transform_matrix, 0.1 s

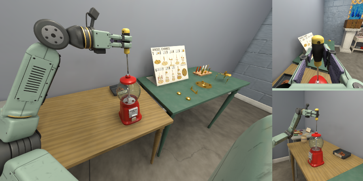R 636 -259 480, 14 -98 -12, -99 -13 -1, 31. Base. Camera 230 -49 520, 70 -46 -55, -55 -83 0
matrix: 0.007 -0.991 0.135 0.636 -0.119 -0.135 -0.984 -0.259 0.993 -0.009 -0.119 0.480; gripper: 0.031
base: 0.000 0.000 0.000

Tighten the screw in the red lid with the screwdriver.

matrix: 0.027 -0.955 0.296 0.635 -0.116 -0.297 -0.948 -0.259 0.993 -0.009 -0.119 0.480; gripper: 0.019
